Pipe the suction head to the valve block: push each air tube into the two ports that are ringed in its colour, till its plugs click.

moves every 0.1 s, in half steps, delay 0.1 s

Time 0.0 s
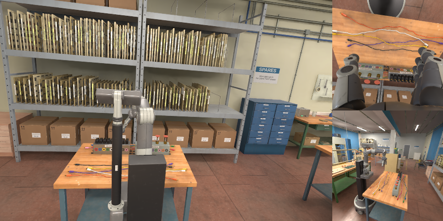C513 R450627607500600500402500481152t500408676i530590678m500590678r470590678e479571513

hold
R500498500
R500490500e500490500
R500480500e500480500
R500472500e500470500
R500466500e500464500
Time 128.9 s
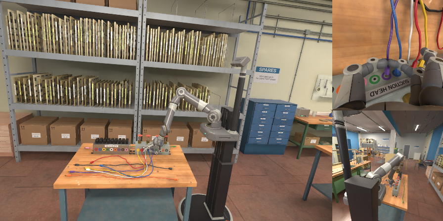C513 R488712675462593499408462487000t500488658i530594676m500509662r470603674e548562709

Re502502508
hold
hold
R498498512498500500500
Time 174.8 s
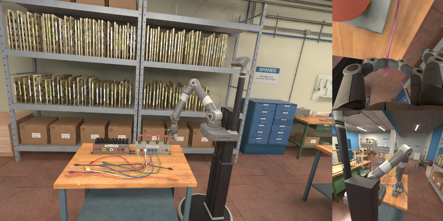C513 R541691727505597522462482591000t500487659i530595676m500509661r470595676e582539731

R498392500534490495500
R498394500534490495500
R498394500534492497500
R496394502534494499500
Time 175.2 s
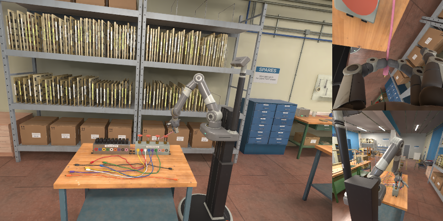C513 R540667727505589546454461580000t500487659i530595676m500509662r470595676e587524711

R496394502534494501500
R498394502532496503500
R498394502532496503500
R498394502532496505500
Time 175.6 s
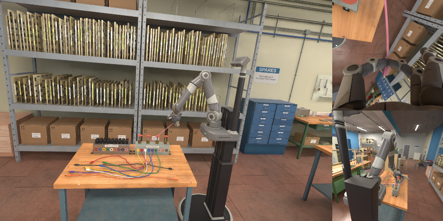C513 R540643728501575566453442566000t500487659i530595676m500509662r470595676e598514694

R498394502532498507500
R498394504532500507500
R498396504532500509500
R498396504530500511500
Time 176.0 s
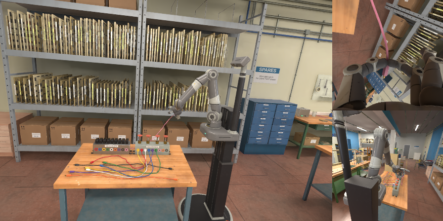C513 R539620729496558582455426550000t500487659i530595676m500509662r470595676e609509682

R498394504528500511500
R496394504528500513500
R496396504528502515500
R488396506526500517500
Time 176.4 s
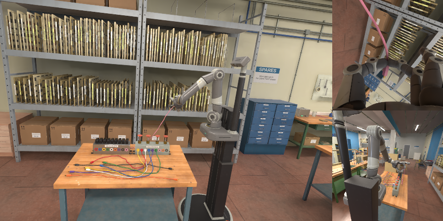C513 R539596730491539592463413533000t500487659i530595676m500509662r470595676e621508674

R478398506522498518500e533500473
R466404503520496518500
R450410503516492518500
R432422505512486516500
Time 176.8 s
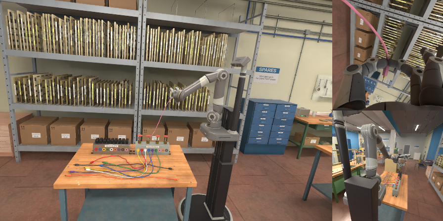C513 R533574730485523596475405519000t500487659i530595676m500509662r470595676e628508668

R422434504508482514500
R410448502506478512500
R402460502502476510500
R398470504500474510500
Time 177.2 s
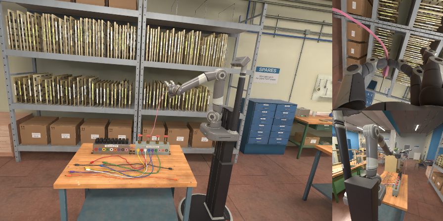C513 R514560731470516594483402511000t500487659i530595676m500509662r470595676e626508670

R396478504500472508500
R396480500500472506500
R396480500500472506500
R394480502498472506500
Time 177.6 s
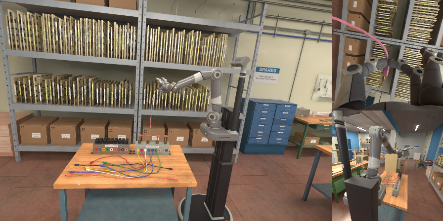C513 R491554732453515587486401509000t500487659i530595676m500509662r470595676e617508676

R396480502498472506500
R396480502500472508500
R396480502500472508500e457514539
R396480502500472506500e455516543
